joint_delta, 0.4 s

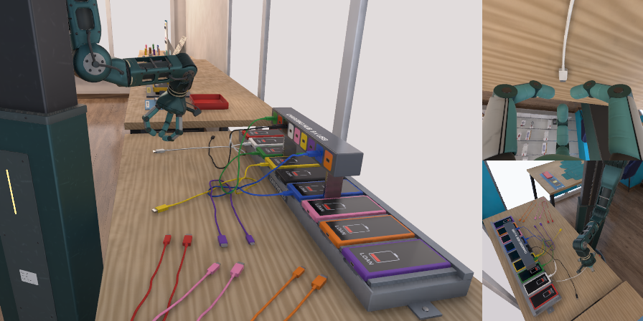R joints 36 -3 96 34 -88 136, 303 -75 48, -30 28 -91, -93 -30 21, 28, tips 0 -22 136, 19 11 136, -19 11 136. Torso joints 826. Base. Camera -693 -624 412, 90 25 -36, 28 -96 4

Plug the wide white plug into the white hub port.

R501496497502508498500t500500500i501500500m500499500 B500500500
